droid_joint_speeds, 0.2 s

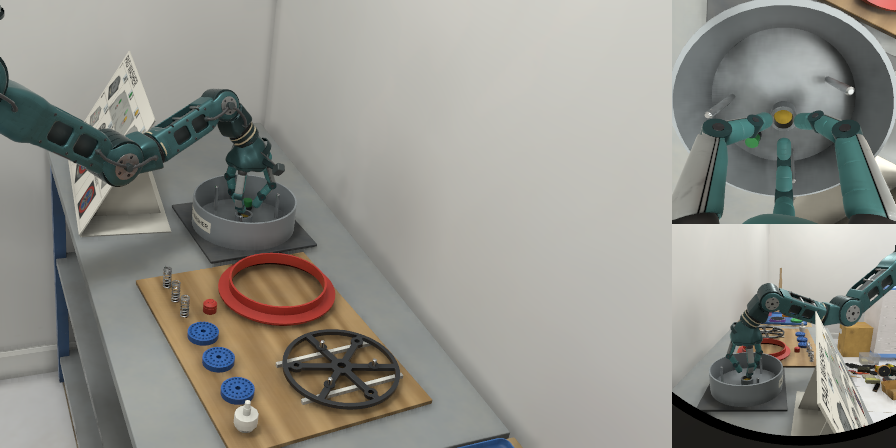R joints -25 46 63 -20 -74 -150, 630 222 67, 1 0 -100, -100 9 -1, 30, tips 0 -25 151, 20 11 151, -20 11 151. Torso joints 642. Base. Camera 75 -1301 945, 40 78 -49, 91 -39 13

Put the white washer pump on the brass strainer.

[0.02, 0.12, 0.32, 0.05, -0.41, -0.17, 0.70, 0.000, -0.016, 0.005, 0.018, 0.010, 0.005, -0.013, 0.012, 0.005, 0.000, 0.000, 0.000, 0.00]
